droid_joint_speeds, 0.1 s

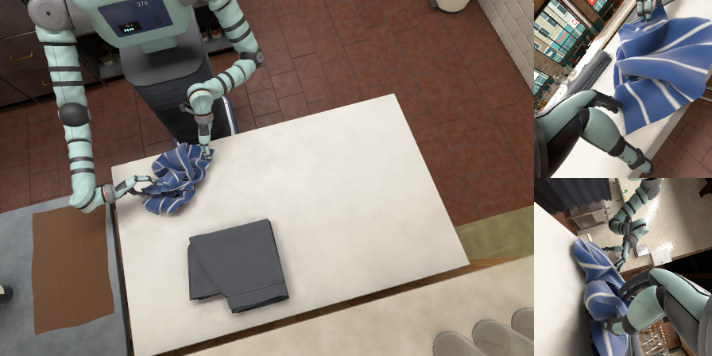R joints 49 20 -1 40 130 -116 -86, 551 -144 904, 23 61 -75, -44 76 48, 42, tips 12 12 104, 18 66 105, 3 67 105. L joints 22 23 -39 116 35 -98 70, 430 86 874, 5 -1 -100, -98 19 -5, 81, tips 12 11 103, 18 -90 104, 3 -90 105. Torso joints 306. Base. Camera 930 231 1943, -28 4 -96, 25 97 -4

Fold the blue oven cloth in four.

[0.02, 0.00, 0.01, -0.06, -0.01, 0.00, -0.04, 0.63, 0.000, 0.016, 0.000, 0.000, -0.016, -0.001, 0.000, -0.020, 0.000, 0.00, 0.00, 0.00, 0.00, 0.00, 0.00, 0.00, 0.00, 0.000, 0.000, 0.000, 0.000, 0.000, 0.000, 0.000, 0.000, 0.000, 0.000, 0.000, 0.000, 0.00]
